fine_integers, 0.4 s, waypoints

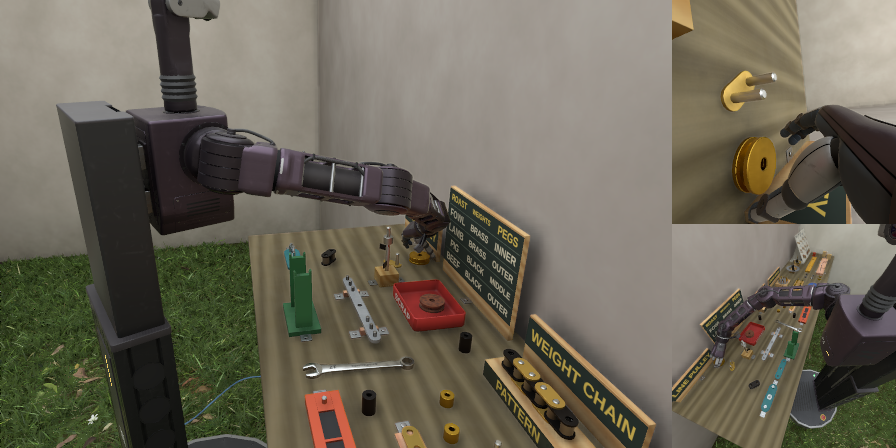R 646 -90 38, 54 9 -84, -10 99 4, 73, tips 13 -4 105, 20 82 105, 6 82 106, -9 34 55, -18 33 50. Base. Camera -237 -929 593, 54 76 -37, 82 -58 0
64586,-9043,3833,-1134,25665,889,7325,1288,-377,10472,2013,8216,10540,573,8201,10563,-853,3400,5512,-1800,3290,4991,0,0,0

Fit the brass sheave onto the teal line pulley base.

64455,-9074,1365,-1123,25652,878,7328,1294,-375,10474,2006,8177,10542,569,8219,10563,-855,3402,5526,-1784,3297,4975,-6,28,1
